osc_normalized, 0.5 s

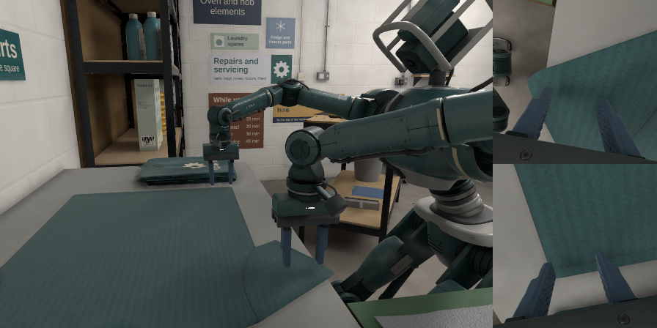R 569 -236 836, -1 -1 -100, 100 1 -1, 48. L 465 268 836, 0 0 -100, 100 -1 0, 52. Base. Camera 658 800 1153, -16 -96 -24, -99 16 0

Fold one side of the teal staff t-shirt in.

[0.006, 0.003, -0.122, 0.000, 0.000, 0.000, 0.13, 0.000, 0.001, -0.128, 0.000, 0.000, 0.000, 0.05, 0.000, 0.000, 0.000]
